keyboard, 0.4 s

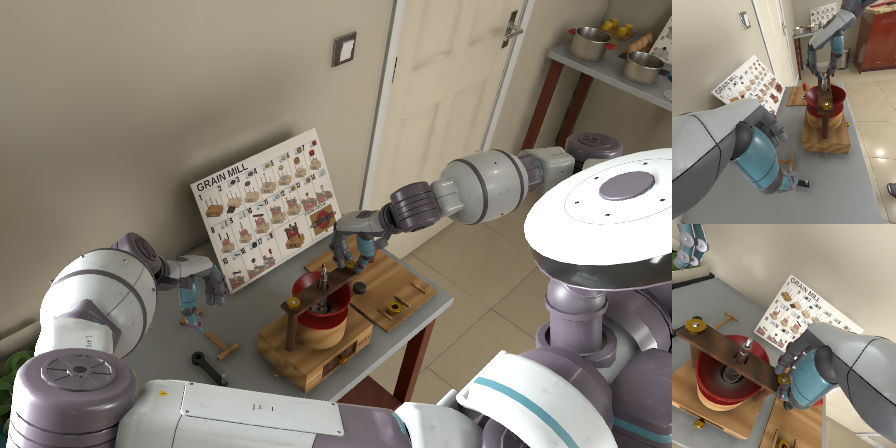R 139 1001 1039, 0 100 0, -74 0 67, 14, tips 16 40 152, 34 73 154, 7 75 154. L -151 987 856, 29 95 -8, -28 0 -96, 56, tips 21 -20 153, 30 -97 155, 5 -96 155. Base. Camera 1992, 7 65 76, 99 -11 0

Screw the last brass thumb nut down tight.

R> thumb -18 -36 15 index 5 17 7 middle -1 19 9 L> x1
